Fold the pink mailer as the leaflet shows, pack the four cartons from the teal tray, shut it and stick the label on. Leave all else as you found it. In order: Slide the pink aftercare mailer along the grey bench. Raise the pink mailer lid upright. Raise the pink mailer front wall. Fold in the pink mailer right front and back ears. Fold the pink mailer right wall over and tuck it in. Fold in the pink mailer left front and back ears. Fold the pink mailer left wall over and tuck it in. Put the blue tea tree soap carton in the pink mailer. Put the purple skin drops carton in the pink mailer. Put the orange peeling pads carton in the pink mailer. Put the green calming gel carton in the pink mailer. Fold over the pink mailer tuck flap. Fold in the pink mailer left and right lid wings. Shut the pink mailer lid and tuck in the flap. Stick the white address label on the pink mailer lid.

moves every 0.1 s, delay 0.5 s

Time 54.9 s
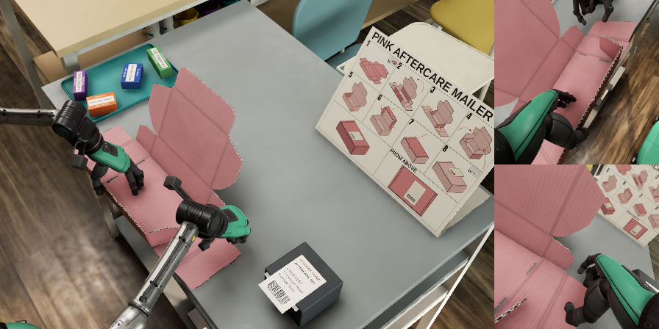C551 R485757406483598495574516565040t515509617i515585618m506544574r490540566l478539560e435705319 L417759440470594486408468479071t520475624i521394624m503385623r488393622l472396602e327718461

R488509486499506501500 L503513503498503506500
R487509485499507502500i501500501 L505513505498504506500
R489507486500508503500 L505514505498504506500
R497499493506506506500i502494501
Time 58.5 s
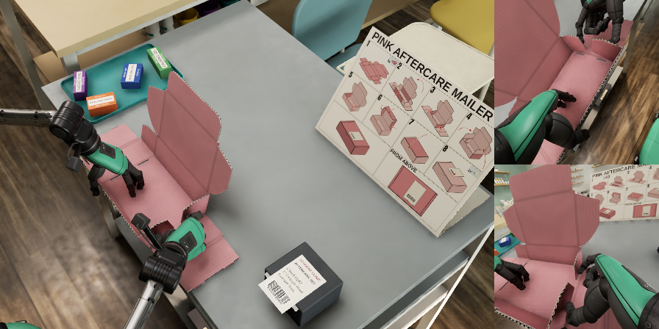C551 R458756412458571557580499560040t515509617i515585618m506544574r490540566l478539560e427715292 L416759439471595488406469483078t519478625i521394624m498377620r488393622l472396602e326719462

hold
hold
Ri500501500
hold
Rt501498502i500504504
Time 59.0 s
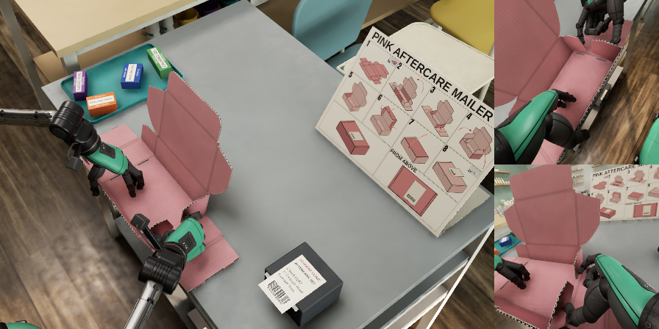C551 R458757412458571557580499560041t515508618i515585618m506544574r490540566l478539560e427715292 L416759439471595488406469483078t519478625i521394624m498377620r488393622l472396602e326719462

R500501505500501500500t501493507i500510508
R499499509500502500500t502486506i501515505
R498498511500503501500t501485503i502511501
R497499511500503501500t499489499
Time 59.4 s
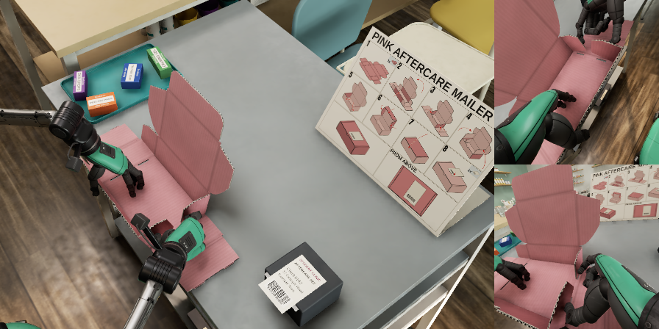C551 R458756412458571557580499560041t515508618i515585618m506544574r490540566l478539560e427715292 L416759439471595488406469483078t519478625i521394624m498377620r488393622l472396602e326719462

R496500511500503500500t503492498i501501500
R496500510t504495498i501498501e502500505
R496501509500502501500i501496501
R496501509500503501500t502499499i500495501
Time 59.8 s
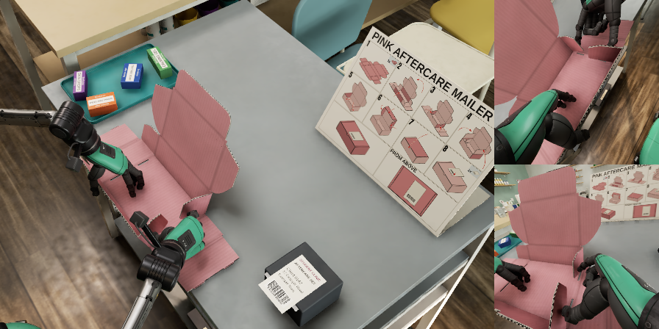C551 R458756414459571558581499559058t515498624i515599625m506544574r490540566l478539560e428716294 L416759439471595488406469483078t519479625i521394624m498377620r488393622l472396602e326719462

R495501509i500496501
R496501508500502500500t502502501i500497501
R498502507499502500500t502502501i500497501
R499502506499502500500t501503501i500497501
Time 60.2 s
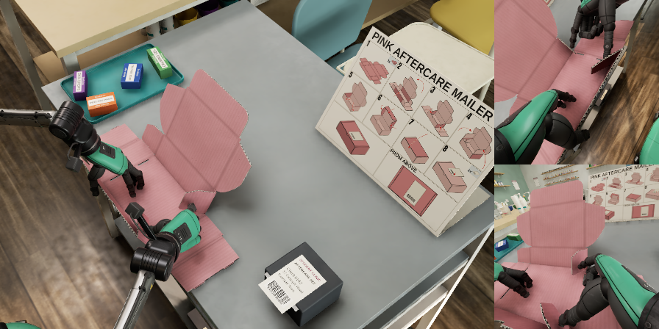C551 R456755418461571559583499556067t516490623i516601625m506544574r490540566l478539560e428716296 L416759439471595488406469483079t520479625i521394624m498377620r488393622l472396602e326719462

R499501505t500503500
R500502504500501500500
R501502503t499500500
Ri500501500
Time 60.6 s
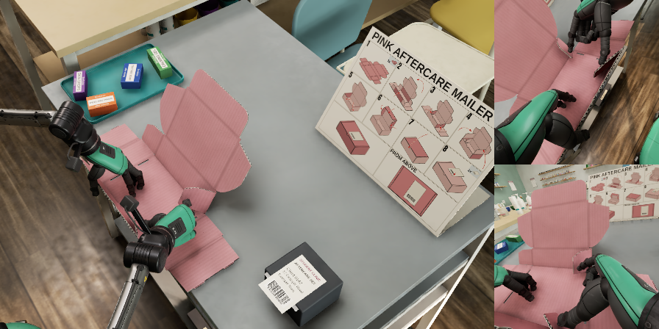C551 R454755421463571561585499552064t518491623i516596626m506544574r490540566l478539560e428718298 L416759439471595488406469483079t520479625i521394624m498377620r488393622l472396602e326719462

Ri500502499
hold
Ri500503499
hold
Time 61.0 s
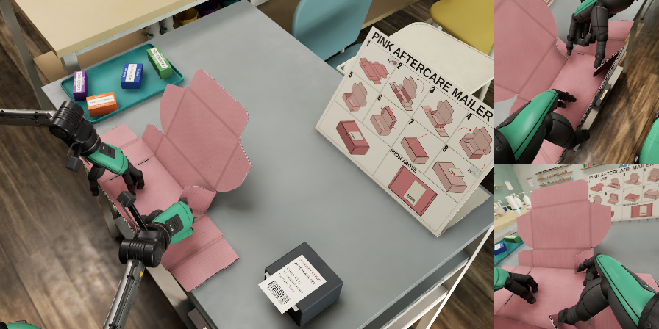C551 R453755423464571561586499551058t518495624i516594627m506544574r490540566l478539560e428719299 L416759439471595488406469483079t520479625i521394624m498377620r488393622l472396602e326719462

Rt499499499
hold
hold
hold
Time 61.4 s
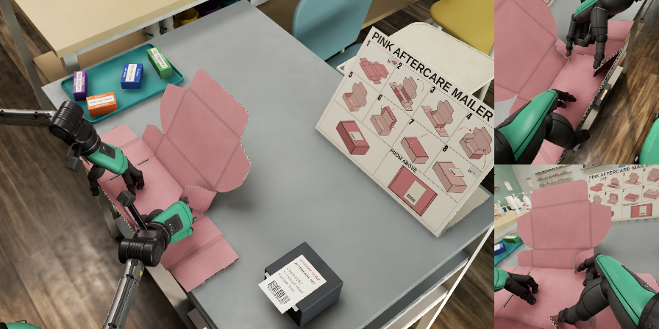C551 R453755423465571561586499551059t518495624i516594626m506544574r490540566l478539560e428719299 L416759439471595488406469483079t520479625i521394624m498377620r488393622l472396602e326719462

Ri499500500
Rt500499500
hold
Ri500499500
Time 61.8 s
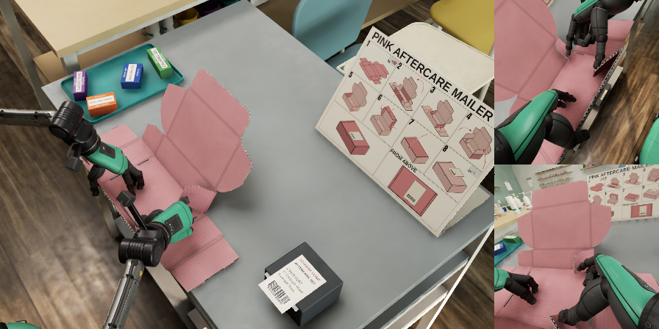C551 R453755423464571561586499551060t518495623i516596626m506544574r490540566l478539560e428719299 L416759439471595488406469483079t520479625i521394624m498377620r488393622l472396602e326719462

hold
hold
Rt500499500i501500500
hold
Ri501499500
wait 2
Ri500499501
hold
Rt501499500i500498501
Ri500499500
Ri500500499
Ri500502499
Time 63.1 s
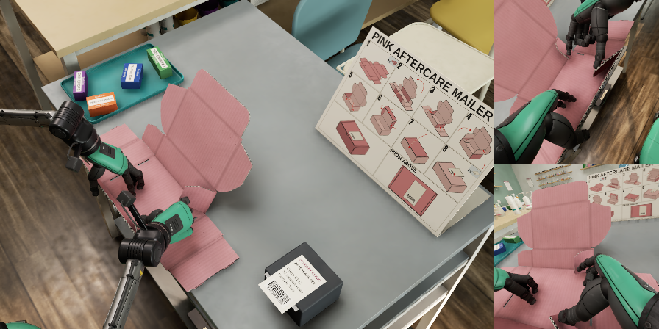C551 R453755423465571561586499551059t518495624i516594626m506544574r490540566l478539560e428719299 L416759439471595488406469483079t520479625i521394624m498377620r488393622l472396602e326719462

Ri500503499
Rt500499500
R504496497
R511486489500499501500t499499499
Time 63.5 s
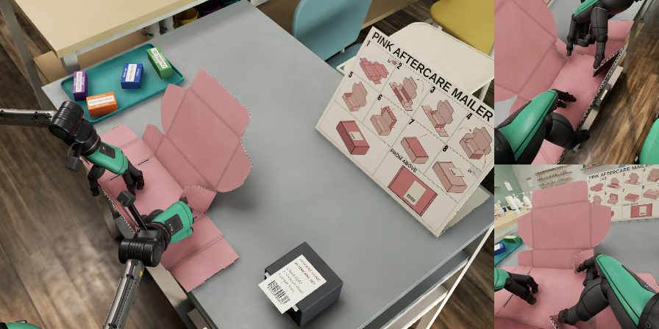C551 R453755423465571561586499551058t518495624i516592627m506544574r490540566l478539560e428719299 L416759439471595488406469483079t520479625i521394624m498377620r488393622l472396602e326719462

R518475480500497500500i500499500
R523469474500496500500t498498500i500503500
R524474475494495498500t498496501i500507499 L498512498
R523488483482494492500i500508499 L498511498
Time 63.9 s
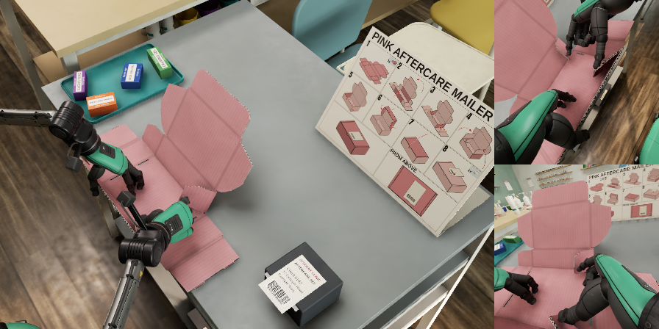C551 R453755423464571561586499551059t518495624i516594626m506544574r490540566l478539560e428719299 L416759439471595488406469483079t520479625i521394624m498377620r488393622l472396602e326719462

R521498491472494487500t499498500 L498509499
R520503494469495484500e513483530 L498508499
R520503494469495484500e512482533 L498507498
R520504493468495484500 L498506498
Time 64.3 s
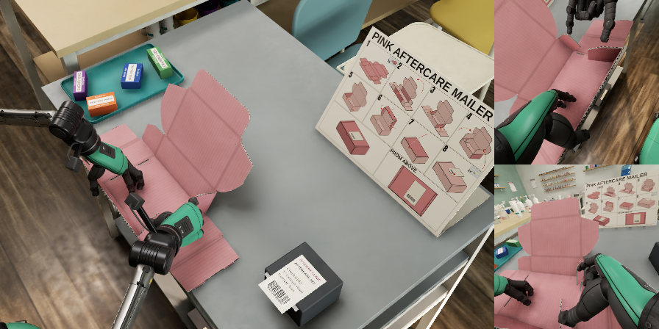C551 R461743412463573557584500555064t516492624i515598626m506544574r490540566l478539560e429710292 L416759439471595488406469483079t520479625i521394624m498377620r488393622l472396602e326719462

R520508493468495484500 L499505498
R520513495470495484500 L499505498t501496499
R519521498476496487500 L499504498t501494498
R515531503486498492500 L498503499
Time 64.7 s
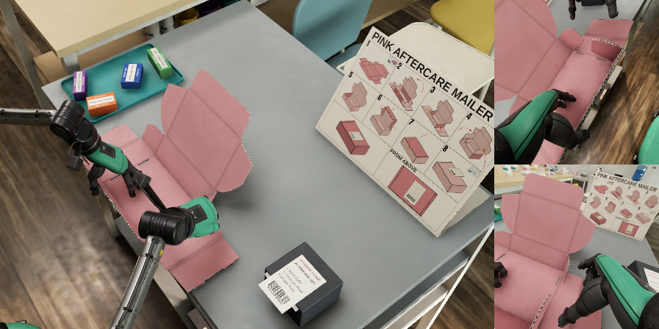C551 R469743407475594524580506560068t515490624i516602625m506544574r490540566l478539560e433705299 L416759440470594487407468484079t520479625i521394624m498376620r488393622l472396602e326719462

R510530505 L499502499t501498499
R505518503498500499500
Lt499502501
hold
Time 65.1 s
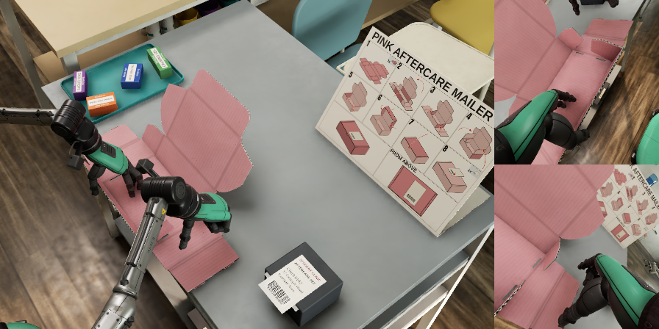C551 R479747403497598479578516561068t515490624i516602625m506544574r490540566l478539560e436700315 L415758439468594487407466484078t520477625i521394624m499375620r488393622l472396602e327718462

hold
hold
hold
R499501500
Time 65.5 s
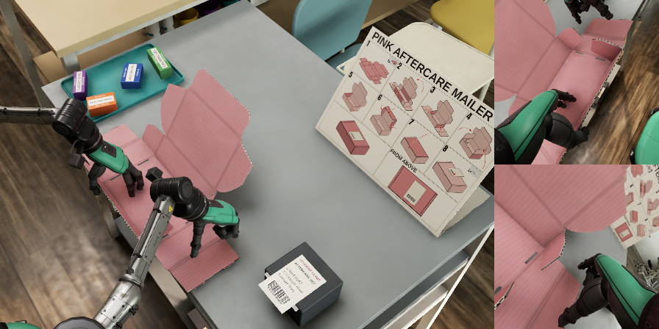C551 R483756403501595470578518560068t515490624i516602625m506544574r490540566l478539560e435702322 L416758439467593486408465484075t521474624i521394624m499375620r488393622l472396602e327718462

hold
hold
hold
R499509499501500499500 L502508501
R497517497502500498500 L504513503
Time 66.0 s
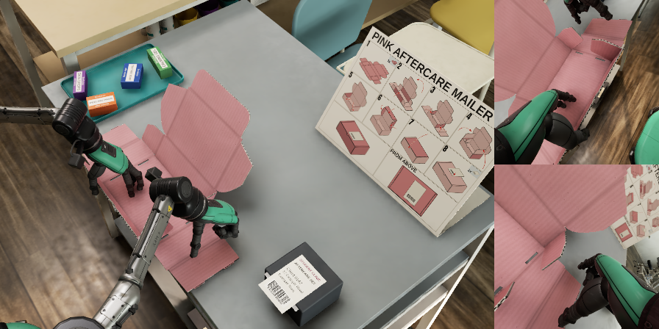C551 R482756403501595470578518560068t515490624i516602625m506544574r490540566l478539560e435702322 L415758439467593486408465484078t520477625i521394624m500374620r488393622l472396602e327718462

R495517494502500498500 L507514505m503500501
R493512493501501499500e500502486 L508515507
R492508493500502500500 L506514507498503505500
R492504492500504500500 L501514506498505506500
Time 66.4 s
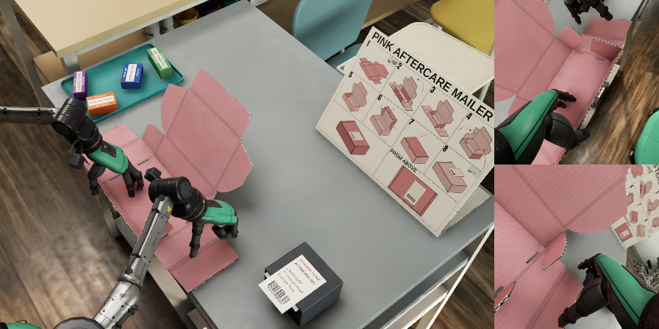C551 R482756403502596470578517560068t515490624i516602625m506544574r490540566l478539560e435702322 L416758439467593486408465484078t520477625i521394624m500375620r488393622l472396602e327718462

R491503491500505500500 L499514505498505506500
R491500490500505501500i500497501 L498514504498505506500
R491487490502499501500 L498514504
R491473488507492500500
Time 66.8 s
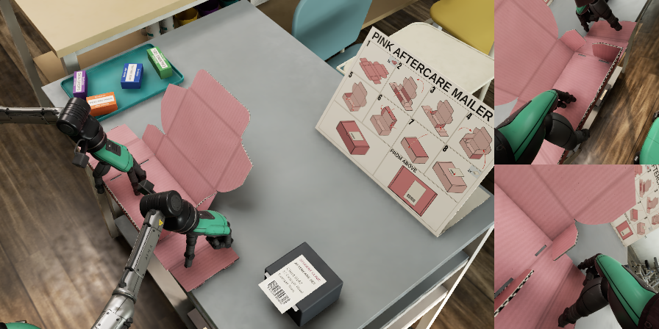C551 R478762400504596473579513560069t515490624i516604624m506544574r490540566l478539560e435705317 L419758441469594488406468486072t520478625i521394624m503388624r488393622l472396602e329718461

R480474477514482499500
R467484464520474498500i500502499e478483413
R459489457523471498500e464474406
R460490460523472498500
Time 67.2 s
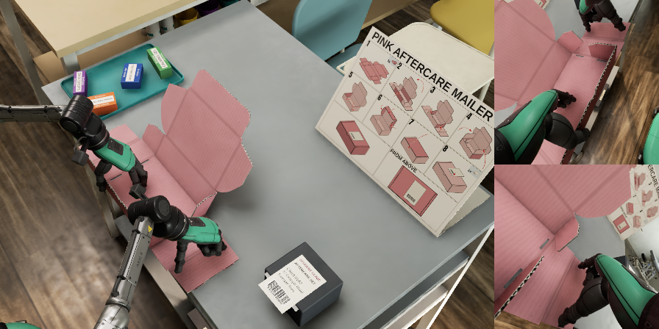C551 R473759396504597475582512557068t515490624i515601625m506544574r490540566l478539560e435704311 L419759442468594489406468492070t521477625i521394624m503390625r488393622l472396602e330717461

R476493477515482500500
R493497494
hold
hold
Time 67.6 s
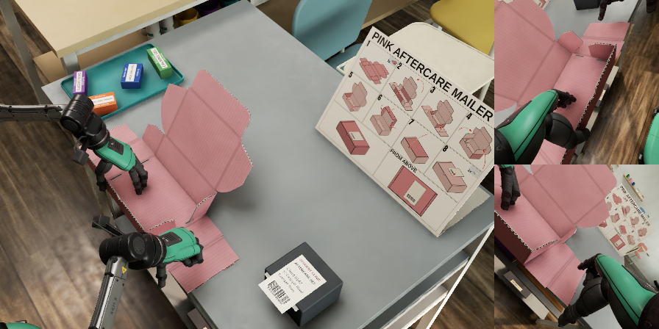C551 R461751383511599504558490581067t515490624i515599626m506544574r490540566l478539560e427697278 L419759442468594489406468492070t521477625i521394624m503390625r488393622l472396602e330717461

R503502501500500500500
hold
Rt500499500i500506498m500500501
Rt500493497i501514495m499504513r500500506l501500501
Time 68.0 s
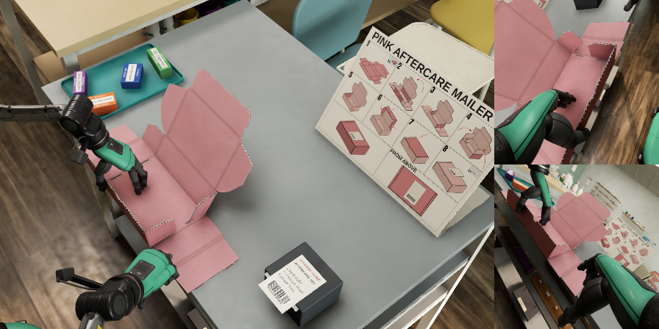C551 R454748377510598519544479587066t515490624i515599626m506544574r490540566l478539560e419691266 L419759442468594489406468492070t521477625i521394624m503389624r488393622l472396602e330718461

Rt500484492i503520491m498525534r498508527l501499514
Rt501479487i505523487m498564537r496544547l497520540
Rt499482487i504519486m499577518r492579534l492563538
Rt498489491i503514489m500555500r497573510l489583506
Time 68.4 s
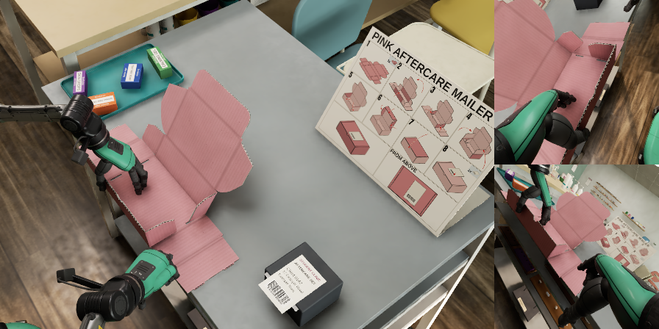C551 R454749377510598519544479587066t515490624i515599626m506544574r490540566l478539560e419691266 L419759442468594489406468492070t521477625i521394624m504390625r488393622l472396602e330717461

Rt497496495i501508491m500524493r502546490l493558487
Ri501503496m500510495r504519491l500522485
Rm500505497l501508491
R502501502t502499500r502503498l501504495
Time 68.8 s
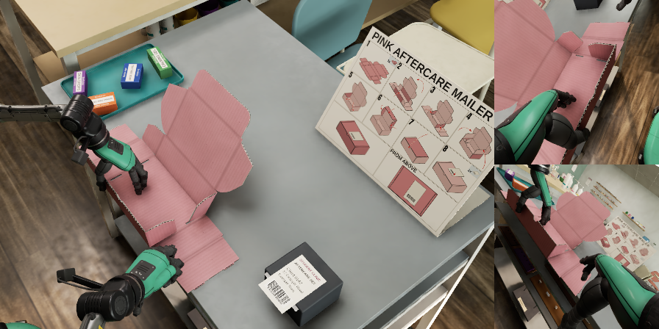C551 R454749377510598519544479587096t516471613i519620617m504588616r484565609l477547593e419691266 L419759443468594489406468492070t521477625i521394624m504390625r488393622l472396602e330717461

R500502504499499500500t502499500l499504495
R497502508499496500500l499502497
R493503512500494500500
R489504516500492499500l500501499e505510508
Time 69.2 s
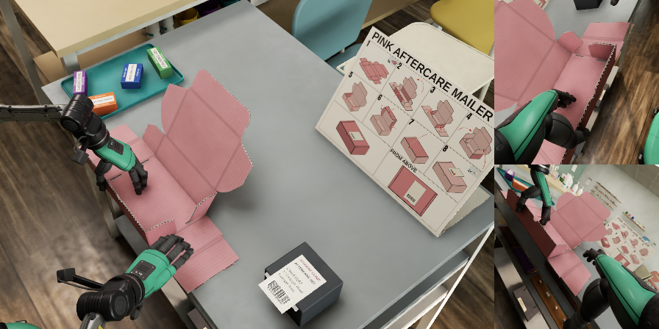C551 R454749377510598519544479587096t513464607i521630607m504630608r487630605l470620589e419691266 L419759443468594489406468492070t521477625i521394624m504390625r488393622l472396602e330717461

R486505519500490498500e505514509
R483505522501488499500e505517510
R480504523502487499500e504520511
R478504524503487499500e502525511
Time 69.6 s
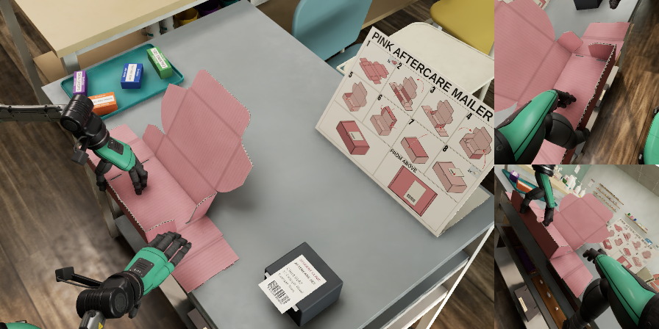C551 R452749380510598519540479589096t515463607i521630607m504630608r487631604l469625583e420692268 L419759443468594489406468492070t521477625i521394624m504390625r488393622l472396602e330717461

R477503524505487499500e499529511
R478502523506488499500e496532510
R480501520507489499500e491534509 Le504498499
R484500516508490499500e486536507
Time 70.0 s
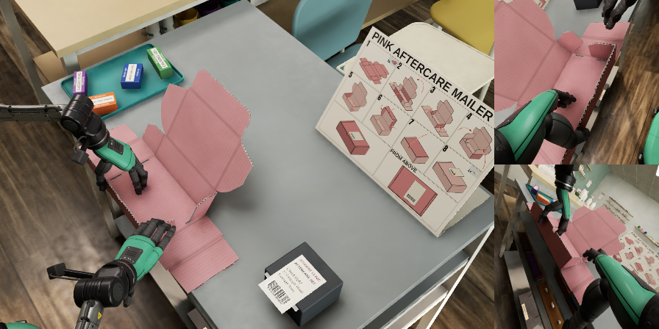C551 R443750388509597522523477594096t515463607i521630607m504630608r487631604l469625583e422700272 L419759442468594489406468492070t521477625i521394624m504390625r488393622l472396602e330717461

R489500512509492499500e481536504
R494502506509495499500e476536502
R501504500508498499500e470535499
R506507494507500499500e466532497
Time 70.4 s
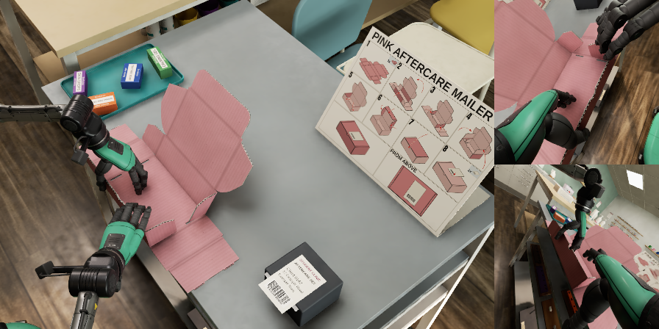C551 R434751397506595530507470595096t515463607i521630607m504630608r487631604l469625583e422709276 L419759442469594489406468492070t521477625i521394624m504390625r488393622l472396602e330718461

R511510488507502498500e463528495
R514513482505504498500e461524493
R516516476503506498500e461519492
R516518473502507497500e462514491
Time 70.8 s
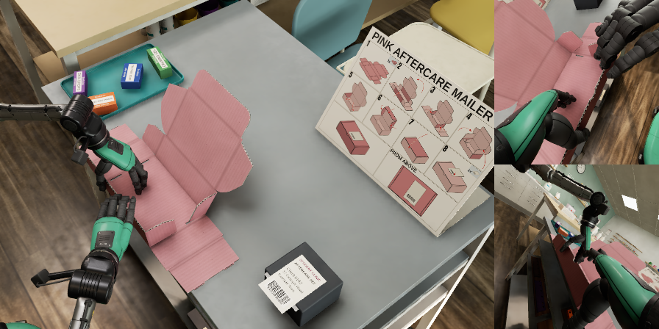C551 R429751401504590544496456590096t515463607i521630607m504630608r487631604l469625583e410729278 L419759443468594489406468492070t521477625i521394624m504390624r488393622l472396602e329717462

R516519471500507497500e464510492
R514519470499507498500e467507493
R512518472498506498500e471504493
R510516476497505498500e477502495
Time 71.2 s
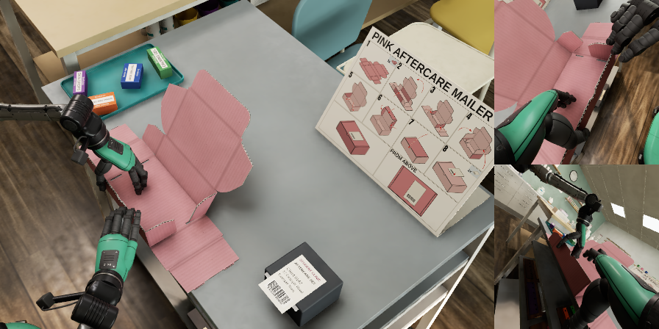C551 R434755393509585551499449586096t515463607i521630607m504630608r487631604l469625583e394739275 L419759443468594489406468492070t521477625i521394624m504390624r488393622l472396602e329716461

R508512481497504499500e483500496
R505509487498503500500e488499497
R503505494e494500498
R503503499
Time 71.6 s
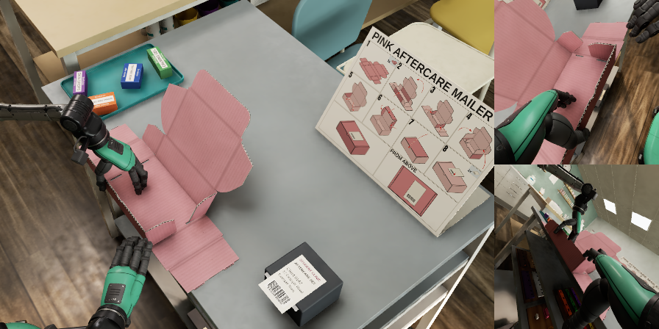C551 R439762381517585550505448585096t515463607i521630607m504630608r487631604l469625583e382742272 L419759443469594489406468492070t521477625i521394624m504390624r488393622l472396602e329717462

hold
hold
hold
hold
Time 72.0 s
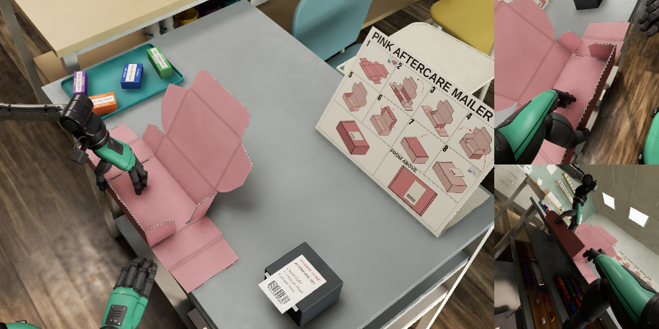C551 R441766372521586547509450586096t515463607i521630607m504630608r487631604l469625583e373742270 L419759443468594489406468492070t521477625i521394624m504389624r488393622l472396602e329716461

hold
R503501502
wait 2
R505523507504501494500
R508544512509501489500
R509552513510502488500
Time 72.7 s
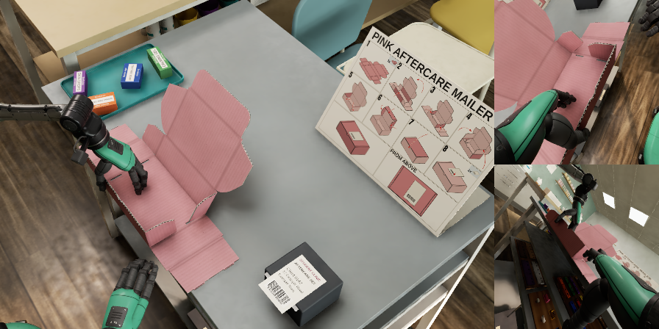C551 R441766372521586547509450586096t515463607i521630607m504630608r487631604l469625583e373742270 L419759443468594489406468492070t521477625i521394624m504389624r488393622l472396602e329717462

R510548512510502489500
R514534516508501492500
R519516519505500495500
R515496513502500498500
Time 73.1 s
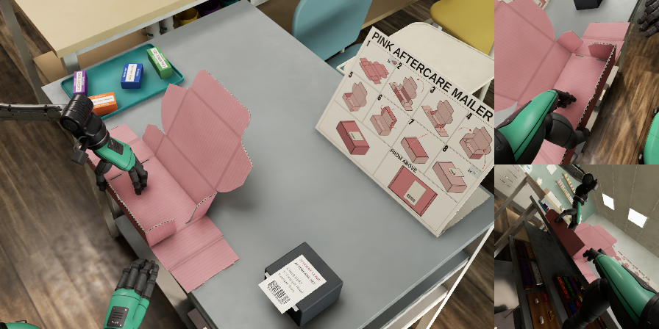C551 R442772374526582551506446584096t515463607i521630607m504630608r487631604l469625583e370746274 L419759443468594489406468492070t521477625i521394624m504389624r488393622l472396602e329717462

R508482504
R511477494
R520478488498500501500
R524477485497499504500r498503498
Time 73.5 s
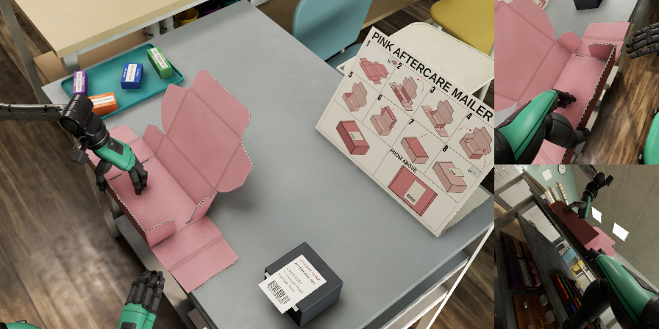C551 R447788381537570561499434575096t515463607i521630607m504630608r487631604l469625583e366754289 L419759443469594489406468492071t521477625i521394624m504389624r488393622l472396602e329717462

R522477485497498506500
R514486492r498504498
R507495498500499502500r499504498
R502501501r499503498
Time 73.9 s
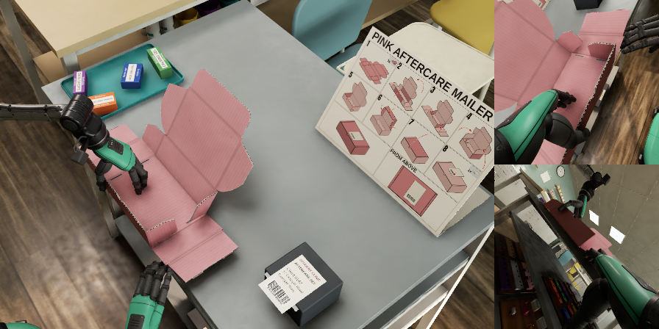C551 R451782381538569562499434575096t515463607i521630607m504630608r489629606l469625583e368753287 L419759443469594489406468492071t521477625i521394624m504389624r488393622l472396602e329717462

hold
R502500502499500499500t500503502i500496503m500498502r500497502l501498503
R505493503498496493500t500508507i500491508m500492507r501490508l502493508
R508486505497491486500t500512509i500487510m500488510r501487510l502490511
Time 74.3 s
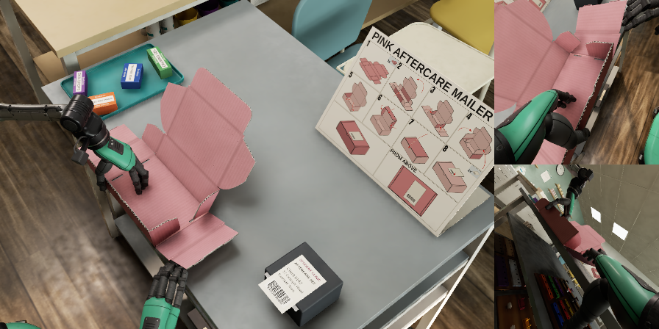C551 R459773375533573560501436577096t515463607i521630607m504630608r487630605l469625583e377749281 L419759443469594490406468492072t521477625i521394624m503387624r488393622l472396602e329717462

R510482506496489482500t500510507i500487509m500488509r500488509l502490510
R510480508496489482500t501508505i500488508m500488508r500490507l501490508
R506475514496489482500i500495503m500495503r500496503l500495504
R501472521496490483500t500504502i500496502m500496502r500497502l500497502
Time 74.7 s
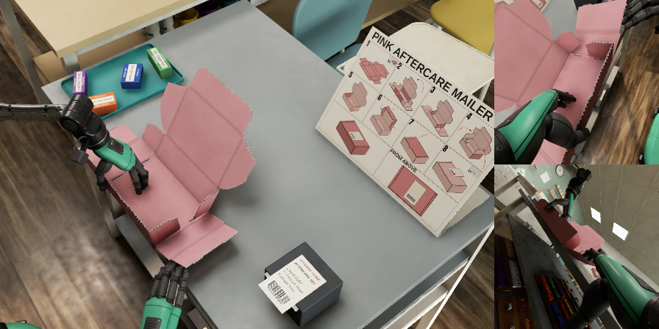C551 R459772375533573560499437577096t515465608i521628609m504629610r487629606l470624585e379749281 L419759443469594490406468492072t521476625i521394624m503386623r488393622l472396602e329717462

R500476525497494490500t500504502m500499501
R500484525499499498500t500504502i500498501l500499501
R500492521499505507500t500510502i499491503m499496501
R500496516497511514500t501527505i499483505m499491502
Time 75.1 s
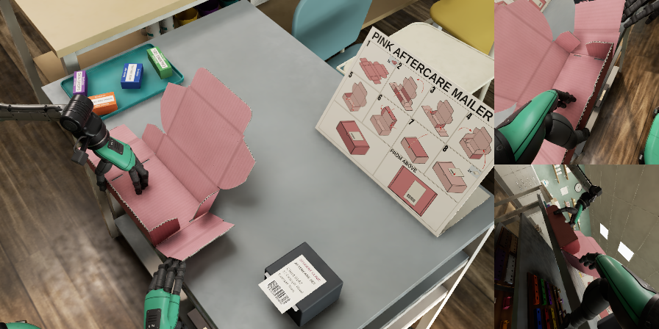C551 R463765377541567562474443578096t515477617i521614620m504615620r488614618l472612597e384748282 L419759443469594490406468492072t521476625i521394624m503386623r488393622l472396602e329717462

R500497514496514517500t501529504i499484504m500491501
R500497513497514518500t500490498i500509497m500506499
R501494510497512524500m500511498
R502491507497510530500i501513496m500512498
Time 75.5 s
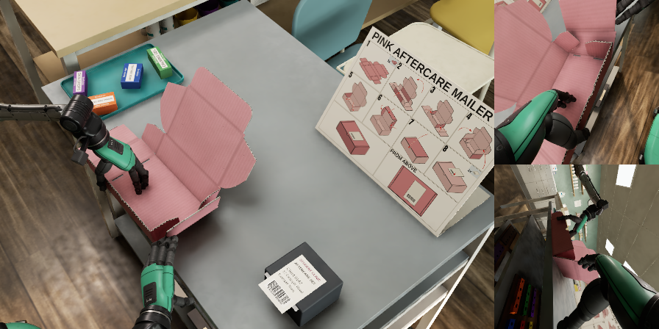C551 R462754386545562564458451577096t515482620i521609622m505610623r488611619l472609599e391746284 L419759443469594490406468492072t521476625i521394624m503384623r488393622l472396602e329717462

R503490507498509534500i501507498m500503499
R504491507498509535500i501505498m500499500
R505492509498509535500
R507493512499509534500i501503499
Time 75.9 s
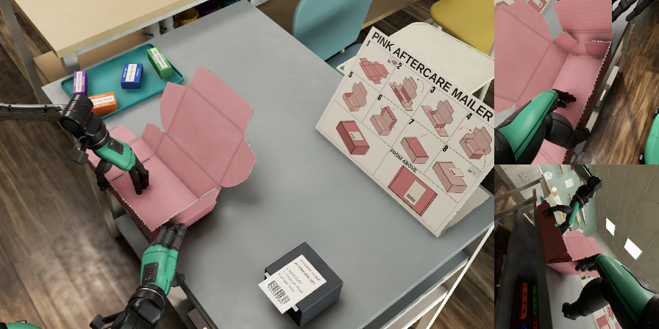C551 R462753392540575553484449584081t516504625i520597626m504603624r488611620l472609599e395745284 L419759443469594490406468492073t521476625i521394624m503384623r488393622l472396602e329717462

R509493516501508534500
R511494520502508534500
R512495523504509534500
R512496524505511533500i501500500
